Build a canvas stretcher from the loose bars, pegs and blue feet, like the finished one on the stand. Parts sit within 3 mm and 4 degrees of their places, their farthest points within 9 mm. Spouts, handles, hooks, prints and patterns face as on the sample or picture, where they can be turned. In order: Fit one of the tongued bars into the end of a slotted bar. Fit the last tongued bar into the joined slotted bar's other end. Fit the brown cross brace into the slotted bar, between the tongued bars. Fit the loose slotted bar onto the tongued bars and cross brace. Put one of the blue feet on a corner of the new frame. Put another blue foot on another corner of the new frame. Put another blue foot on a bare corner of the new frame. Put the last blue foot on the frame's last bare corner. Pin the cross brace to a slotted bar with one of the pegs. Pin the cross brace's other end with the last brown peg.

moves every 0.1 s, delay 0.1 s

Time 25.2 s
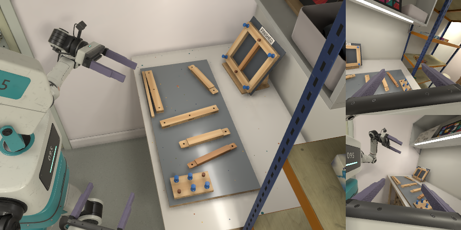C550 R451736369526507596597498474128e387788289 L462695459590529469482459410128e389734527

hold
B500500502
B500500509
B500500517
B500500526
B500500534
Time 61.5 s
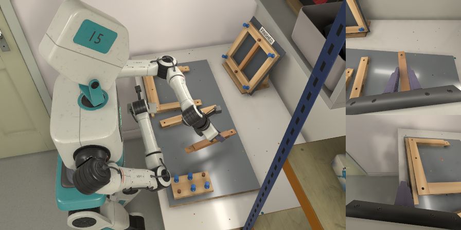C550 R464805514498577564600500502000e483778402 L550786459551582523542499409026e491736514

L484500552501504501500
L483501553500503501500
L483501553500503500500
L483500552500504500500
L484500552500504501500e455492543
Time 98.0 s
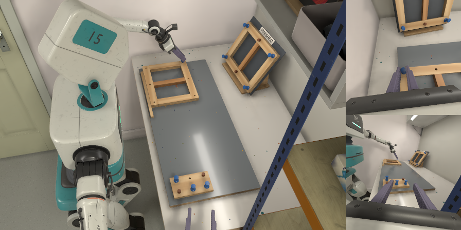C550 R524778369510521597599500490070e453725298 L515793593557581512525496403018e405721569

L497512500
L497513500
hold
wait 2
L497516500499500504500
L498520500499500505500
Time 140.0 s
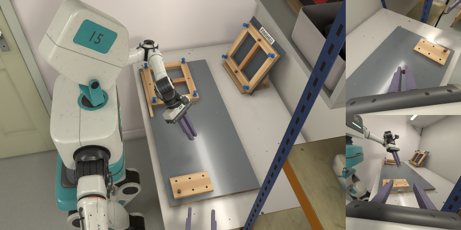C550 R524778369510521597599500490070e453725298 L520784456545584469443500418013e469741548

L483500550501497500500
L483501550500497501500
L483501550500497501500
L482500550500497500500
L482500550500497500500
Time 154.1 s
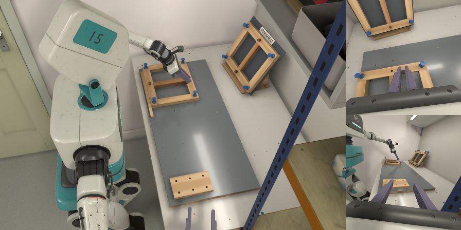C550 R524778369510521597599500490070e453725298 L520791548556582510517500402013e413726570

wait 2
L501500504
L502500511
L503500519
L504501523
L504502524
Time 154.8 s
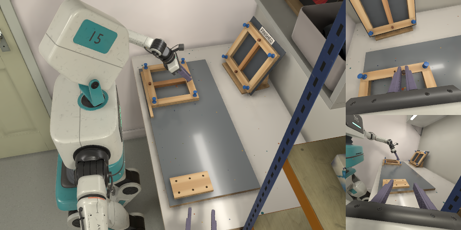C550 R524778369510521597599500490070e453725298 L521791553556582510517500402013e412725570

L503503522
L502505514
L501507505
L500508501
L499508500
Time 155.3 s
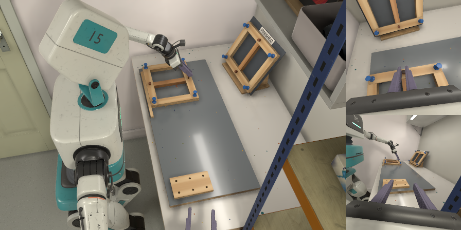C550 R524778369510521597599500490070e453725298 L522792562556582510517500402013e412725570

L499507500
L499505500
L499505500499500500500
hold
hold
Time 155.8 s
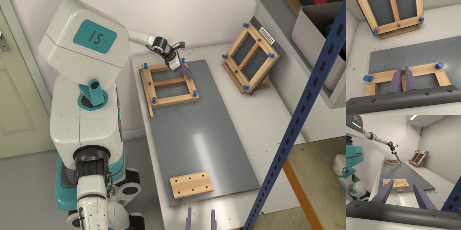C550 R524778369510521597599500490070e453725298 L522795562557582510517500402013e412725570

hold
L499505500
L499508500500500501500
L499510500
L499510500500500502500
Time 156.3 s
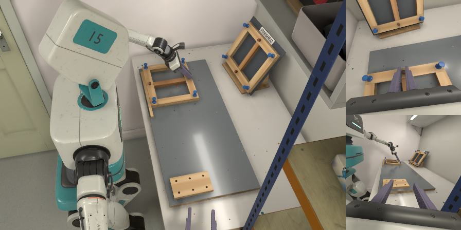C550 R524778369510521597599500490070e453725298 L522797562557582510517499401013e412725570

L499508500
hold
hold
L499503500
L500501499500500501516
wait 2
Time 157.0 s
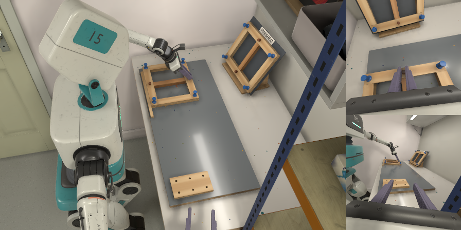C550 R524778369510521597599500490070e453725298 L522798562556582510517500402013e413726570

hold
hold
hold
L500500501
L500497501
L500491500500500500540
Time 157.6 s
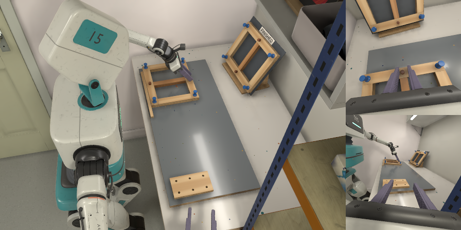C550 R524778369510521597599500490070e453725298 L523798562556582510517500401029e413726570

L500481499500500500540
L498474499500500500540
L495469495500500500529
L490466491
L485465485
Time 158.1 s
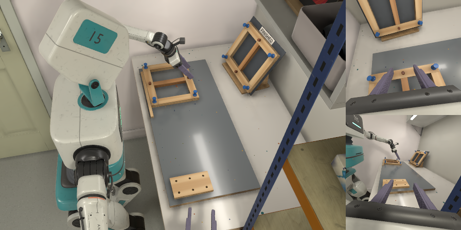C550 R524778369510521597599500490070e453725298 L521787561556582510517500401070e411724570

L481466482
L480468481499500501500e487494499
L482472483e490498498
L487480488
L492488492
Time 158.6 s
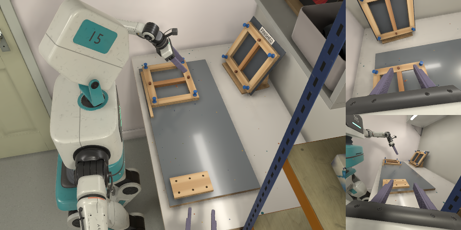C550 R524778369510521597599500490070e453725298 L513770553555583510518500402070e403720569

hold
L499499499
L500500500
hold
L499500500
L494502503
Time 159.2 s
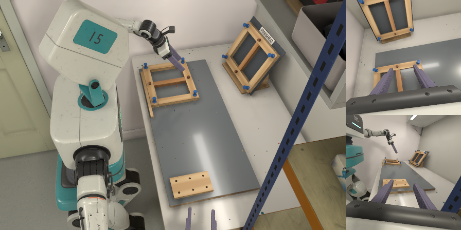C550 R524778369510521597599500490070e453725298 L510766550555583509517500402070e402719569

L486506508500500501500
L473510514500500502500
L462514520500500503500
L455516524499500504500e454485479
L453516524499500504500e456488476
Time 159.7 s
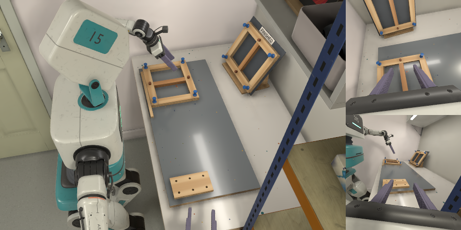C550 R524778369510521597599500490070e453725298 L501769555553584510517500402070e389714564

L453516525499500504500e461490475
L453517525499500504500e467491475
L453517525499500504500e470494475
L453517525500500504500e474496476
L455516524500500504500e479498479
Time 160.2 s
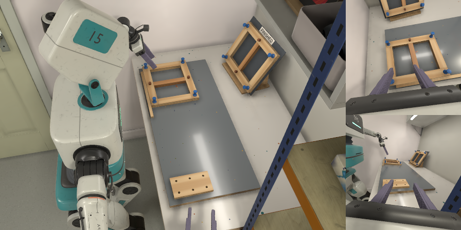C550 R524778369510521597599500490070e453725298 L473779570547588508517499402070e368709550

L458515522500500504500e483500482
L468512516500500503500
L480507510500500502500
L491503505
hold
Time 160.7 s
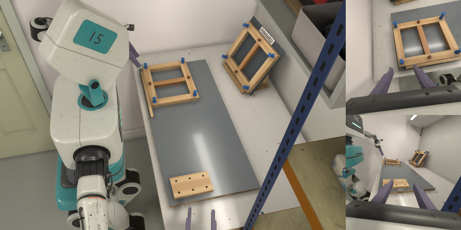C550 R524778369510521597599500490070e453725298 L453786580542590507517500401070e359709542

hold
hold
hold
L505503501499500506500
L510506503497500512460
L512508503497500515460
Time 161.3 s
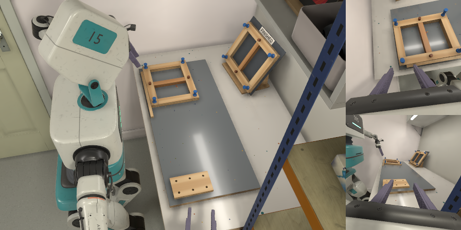C550 R524777369510521597599500490070e453725298 L453787580539592507517500402070e361708544

L511508503498500515460
L511506502498500514500
L512505503498500513500
L512505503498500514460
L511505502497500513470
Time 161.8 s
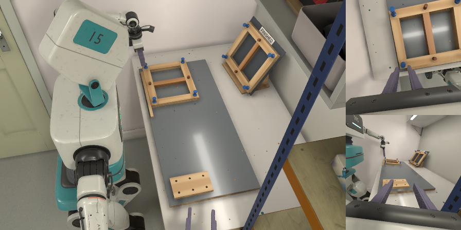C550 R524778369510521597599500490070e453725298 L460791582510599502517500402030e381708559

L506505501498500508500
L501505501499501504500
L499509500
L499514500
L498517500
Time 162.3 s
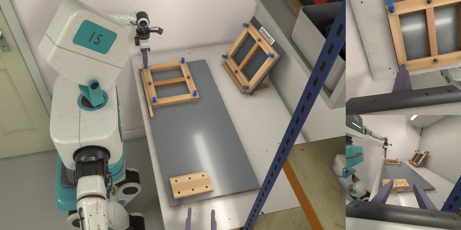C550 R524778369510521597599500490070e453725298 L463793583499600499517500401000e392712565

L498518500
hold
hold
L499509500
L500500500
L500494500500500499500
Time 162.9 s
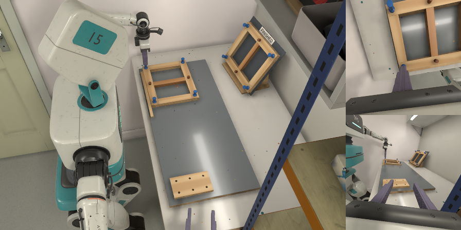C550 R524778369510521597599500490070e453725298 L463793583499600499517499401000e392712565

L500488500501500496540e490498496
L500478499502500491540
L501471498502500486540
L501467494503500483540
L501466489503500482540
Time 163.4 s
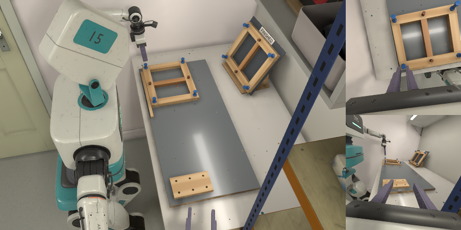C550 R524778370510521597599500490070e453725298 L463782582515599502517499401027e383709561

L500467485503500482532e459500471
L500468482503500482500e460506469
L500470482503500482500e464509468
L500473483503500484500e469512470
L500480488502500488500
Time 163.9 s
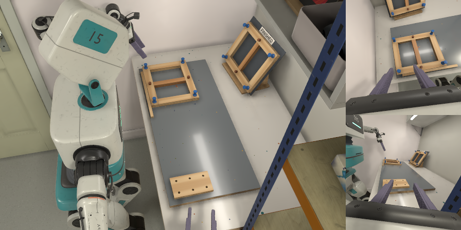C550 R524778369510521597599500490070e453725298 L463765573547588509517501401070e362709545

L500488492500500493500
L500495496500500497500
hold
hold
hold
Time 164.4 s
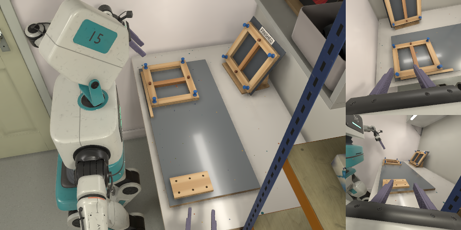C550 R524778369510521597599500490070e453725298 L463760570555583510517500402070e355713538

hold
hold
hold
hold
hold
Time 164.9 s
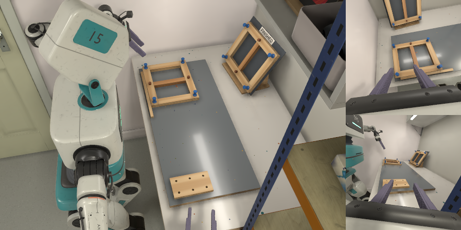C550 R524778369510521597599500490070e453725298 L463760570555583510517500402070e355713538

hold
hold
hold
hold
hold
